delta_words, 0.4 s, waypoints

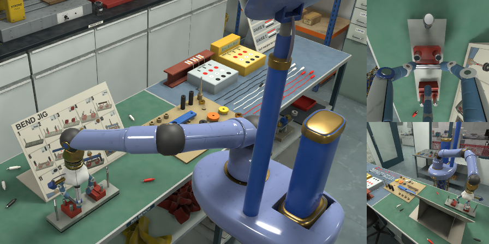R -302 1151 1153, -2 100 1, -31 -2 95, 61, tips 0 -34 147, 30 19 147, -39 22 147. Base. Camera 1218, 3 58 82, 100 -5 0

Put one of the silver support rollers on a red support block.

R down 11 ccw 1 close 14t500508498i492490497m500500500 B500500500
